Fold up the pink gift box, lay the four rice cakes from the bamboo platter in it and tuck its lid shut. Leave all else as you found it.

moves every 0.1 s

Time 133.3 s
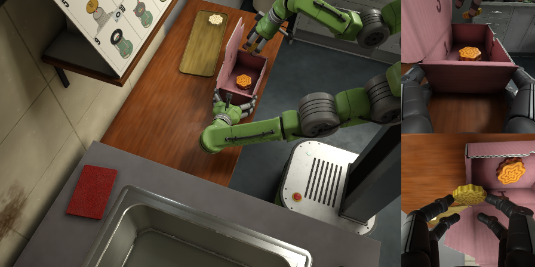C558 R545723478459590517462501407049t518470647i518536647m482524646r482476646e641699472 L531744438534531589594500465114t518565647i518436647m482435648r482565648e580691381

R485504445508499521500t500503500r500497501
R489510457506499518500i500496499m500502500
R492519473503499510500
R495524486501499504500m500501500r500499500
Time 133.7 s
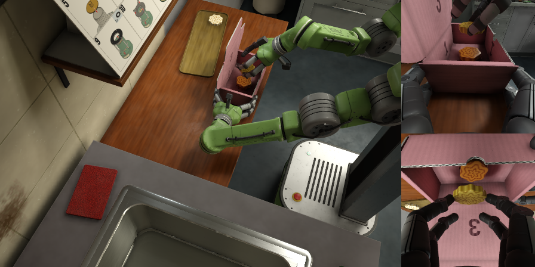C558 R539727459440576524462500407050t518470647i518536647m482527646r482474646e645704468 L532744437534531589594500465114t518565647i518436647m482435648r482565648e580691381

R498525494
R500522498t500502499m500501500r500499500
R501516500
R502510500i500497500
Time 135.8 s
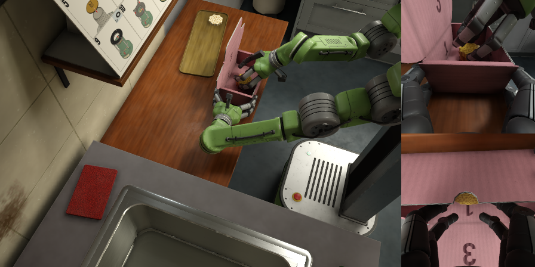C558 R538738458439576524463500407053t518469647i518538647m482528646r482473646e647706468 L531744438533531589594500465114t518565647i518436647m482435648r482565648e580691381

Rt500494500i500506500m500507500r500492500
Rt500490500i500510500m500513501r500486501
Rt500486500i500514500m500517501r500482501
Rt500485499i500515499m500517500r500482500
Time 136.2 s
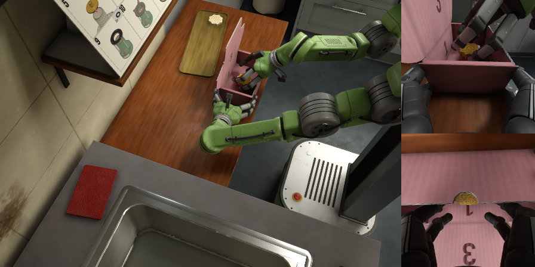C558 R538738458439576524463500407074t518458647i518548647m482540647r482460647e647706468 L531744438533531589594500465114t518565647i518436647m482435648r482565648e580691381

Ri500509500
Ri500503500
Rt500499500i500498500
Ri500496500
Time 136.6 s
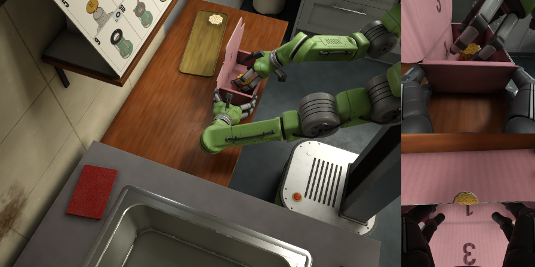C558 R538738458439576524463500407091t518448646i518555647m482551646r482448646e647706468 L531744438533531589594500465114t518565647i518436647m482435648r482565648e580691381

R501497501i500496500
R502487502
R502477503
R503472506499500499500
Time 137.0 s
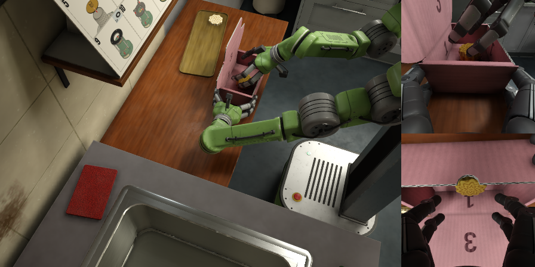C558 R538731458439576524463500407088t518448646i518552647m482551646r482448646e647705468 L531744437534531589594500465114t518565647i518436647m482435648r482565648e580691381

R506473514498500496500
R512480536495500487500
R518487558492500478500
R523492571491500478500
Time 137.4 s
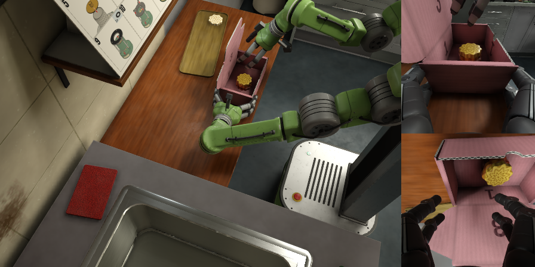C558 R544724476457589517463500407088t518448646i518552647m482551646r482448646e642700471 L531744437534531589594500465114t518565647i518436647m482435648r482565648e580691381

R527497574493500482500
R529502574495500487500e495494519
R526504572497499492500e496499519
R511505564500492499500
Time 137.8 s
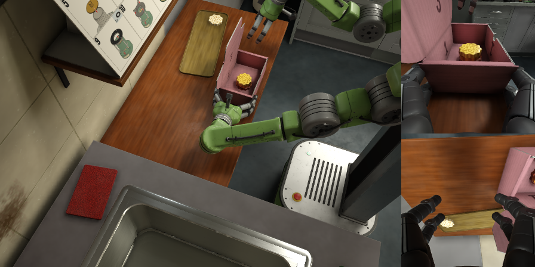C558 R554725506471595509466499406088t518448646i518552647m482551646r482448646e640697478 L531744438533531589594500465114t518565647i518436647m482435648r482565648e580691381

R492506556502483505500
R473509550503474510500
R460510547503469513500
R455511542501468514500
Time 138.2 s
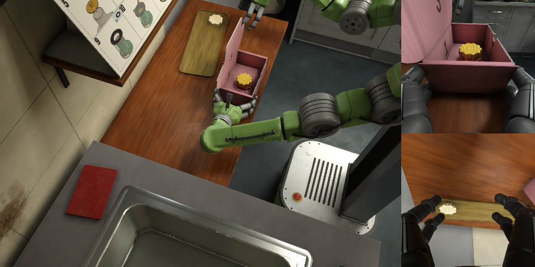C558 R541729526456590497504498400088t518448646i518552647m482551646r482448646e633698489 L531744438533531589594500465114t518565647i518436647m482435648r482565648e581691381

R456511537499470513500
R457511533498472512500
R459511530498474512500 Lt501476504i499545501m499541501r499461501
R465509525498478511500
